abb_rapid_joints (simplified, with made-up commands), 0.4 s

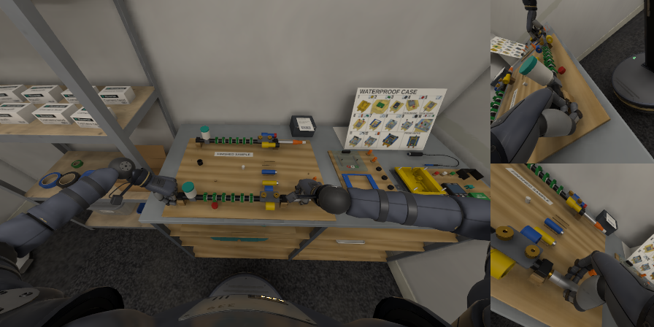R joints 65 60 -99 128 21 -68 87, 437 -203 55, 0 1 -100, 100 1 0, 15, tips 14 32 124, 25 62 125, 5 62 125, -10 43 56, -21 42 51. L joints 25 61 -41 92 100 -69 -79, 434 310 16, 0 0 -100, 0 100 0, 0, tips 35 -65 102, 20 -42 64, 5 -40 63, -10 -37 59, -22 -37 55. Torso joints 784. Base. Head 2 50. Camera 127 3 631, 64 2 -77, 3 -100 0
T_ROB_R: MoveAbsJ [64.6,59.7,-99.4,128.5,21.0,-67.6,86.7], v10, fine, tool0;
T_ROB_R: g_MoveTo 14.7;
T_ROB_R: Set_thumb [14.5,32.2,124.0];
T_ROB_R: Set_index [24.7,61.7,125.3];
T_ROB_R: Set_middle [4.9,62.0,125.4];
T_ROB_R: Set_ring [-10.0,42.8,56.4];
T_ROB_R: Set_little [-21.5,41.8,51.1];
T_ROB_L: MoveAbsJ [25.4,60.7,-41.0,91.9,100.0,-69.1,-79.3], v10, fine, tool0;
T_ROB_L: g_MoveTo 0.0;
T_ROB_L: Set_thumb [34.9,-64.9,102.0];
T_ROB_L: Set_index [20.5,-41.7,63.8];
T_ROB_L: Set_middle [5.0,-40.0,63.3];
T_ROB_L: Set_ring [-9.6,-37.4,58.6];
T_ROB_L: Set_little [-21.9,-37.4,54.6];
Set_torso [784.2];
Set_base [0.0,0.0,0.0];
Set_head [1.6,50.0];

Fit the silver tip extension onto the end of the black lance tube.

T_ROB_R: MoveAbsJ [64.2,57.2,-99.0,128.8,20.6,-71.0,88.0], v30, fine, tool0;
T_ROB_R: g_MoveTo 0.0;
T_ROB_R: Set_thumb [21.7,80.6,93.7];
T_ROB_R: Set_index [19.3,34.9,112.3];
T_ROB_R: Set_middle [4.7,35.7,110.5];
T_ROB_R: Set_ring [-10.1,43.0,56.2];
T_ROB_R: Set_little [-21.1,41.9,51.0];
T_ROB_L: MoveAbsJ [25.6,60.3,-41.2,92.3,99.4,-68.9,-78.5], v20, fine, tool0;
T_ROB_L: Set_thumb [34.7,-65.6,102.2];
T_ROB_L: Set_index [20.5,-41.7,63.7];
T_ROB_L: Set_middle [6.0,-40.0,64.3];
T_ROB_L: Set_ring [-9.6,-37.4,58.5];
T_ROB_L: Set_little [-21.3,-37.7,54.7];
Set_head [1.7,50.0];
